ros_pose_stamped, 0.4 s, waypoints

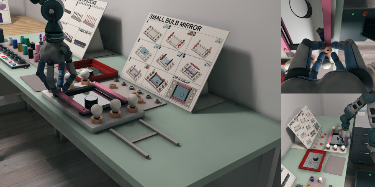R 402 -11 60, 0 0 -100, -70 71 0, 33, tips 0 -26 157, 26 0 158, 0 26 158, -26 0 157. Camera -69 -1047 501, 58 72 -38, 79 -62 4
pose: {position: {x: 0.4022, y: -0.0110, z: 0.0604}, orientation: {x: 0.378, y: -0.926, z: -0.001, w: 0.001}}
gripper: {position: 0.0328}
thumb: {thumb_x: 0.0000, thumb_y: -0.0261, thumb_z: 0.1572}
index: {index_x: 0.0257, index_y: 0.0000, index_z: 0.1576}
middle: {middle_x: 0.0000, middle_y: 0.0257, middle_z: 0.1576}
ring: {ring_x: -0.0260, ring_y: 0.0000, ring_z: 0.1574}

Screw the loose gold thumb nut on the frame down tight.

pose: {position: {x: 0.4021, y: -0.0110, z: 0.0607}, orientation: {x: 0.376, y: -0.927, z: 0.000, w: 0.000}}
gripper: {position: 0.0080}
thumb: {thumb_x: 0.0000, thumb_y: -0.0176, thumb_z: 0.1564}
index: {index_x: 0.0160, index_y: 0.0000, index_z: 0.1559}
middle: {middle_x: 0.0000, middle_y: 0.0163, middle_z: 0.1560}
ring: {ring_x: -0.0177, ring_y: 0.0000, ring_z: 0.1554}
